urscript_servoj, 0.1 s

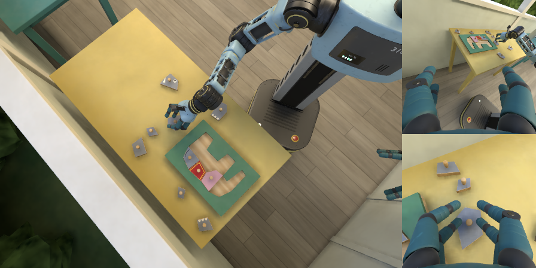R joints -8 30 13 109 -2 -77 142, 456 -528 52, 41 -57 -71, -81 -59 0, 27, tips 19 -22 131, 19 21 131, -19 21 131, -19 -21 131. L joints -7 48 19 134 -84 74 -103, 406 187 248, 37 -77 -52, -77 -57 30, 112, tips 19 66 131, 19 -66 131, -19 -66 131, -19 66 131. Torso joints 680. Base. Camera 656 -310 976, -20 -9 -97, -38 92 -1
servoj([-0.1418, 0.5301, 0.2355, 1.9046, -0.0389, -1.3423, 2.4779]) # right
rq_move(193) # right
set_thumb([0.019, -0.022, 0.131]) # right
set_index([0.019, 0.021, 0.131]) # right
set_middle([-0.019, 0.021, 0.131]) # right
set_ring([-0.019, -0.021, 0.131]) # right
servoj([-0.1233, 0.8349, 0.3250, 2.3329, -1.4748, 1.2987, -1.7951]) # left
rq_move(0) # left
set_thumb([0.019, 0.066, 0.131]) # left
set_index([0.019, -0.066, 0.131]) # left
set_middle([-0.019, -0.066, 0.131]) # left
set_ring([-0.019, 0.066, 0.131]) # left
set_torso([0.680])
set_base([0.000, 0.000, 0.0000])

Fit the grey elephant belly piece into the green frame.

servoj([-0.1491, 0.5183, 0.2284, 1.8842, -0.0534, -1.3130, 2.4866]) # right
rq_move(228) # right
set_thumb([0.019, -0.015, 0.130]) # right
set_index([0.019, 0.011, 0.129]) # right
set_middle([-0.019, 0.011, 0.129]) # right
set_ring([-0.019, -0.011, 0.129]) # right
set_base([0.000, 0.000, 0.0004])
